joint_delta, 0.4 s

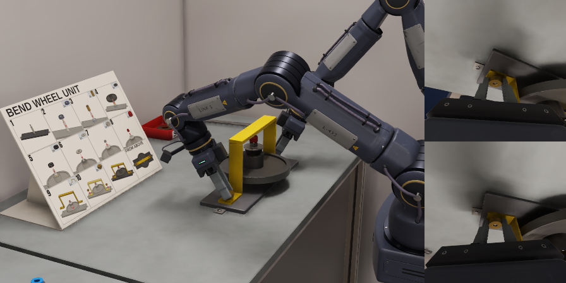R joints -32 33 -34 114 26 13 138, 513 -152 896, 45 16 -88, -34 94 0, 29. L joints 0 56 7 61 -12 91 33, 520 154 897, -45 -16 -88, 35 -94 0, 29. Torso joints 486. Base. Camera -107 1465 1527, 43 -84 -33, -89 -45 -1

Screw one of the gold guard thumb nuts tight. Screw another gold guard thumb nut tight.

R440520444505516494562491 L497493501500500504499521 B500500500
